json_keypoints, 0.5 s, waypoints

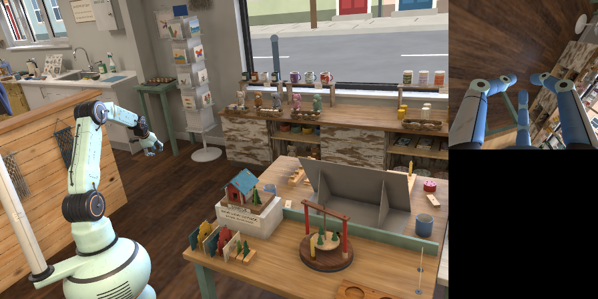R 495 -429 180, 38 -32 -87, 36 -81 46, 27, tips 0 -22 146, 19 11 146, -18 10 146. Base. Camera -1369 -25 987, 83 -36 -42, -46 -88 -14
{"arm": {"points": [449.1, -391.3, 284.2, 486.7, -410.4, 169.4, 503.8, -448.6, 191.1], "thumb": [0.0, -21.7, 146.3], "index": [19.0, 11.0, 146.4], "middle": [-18.3, 10.3, 146.2]}, "base": [0.0, 0.0, 0.000]}

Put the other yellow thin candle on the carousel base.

{"arm": {"points": [449.5, -391.5, 284.2, 487.0, -410.6, 169.3, 504.2, -449.0, 191.1], "thumb": [0.0, -21.5, 146.3], "index": [18.9, 10.4, 146.5], "middle": [-19.1, 10.7, 146.4]}, "base": [154.2, -52.2, -0.204]}
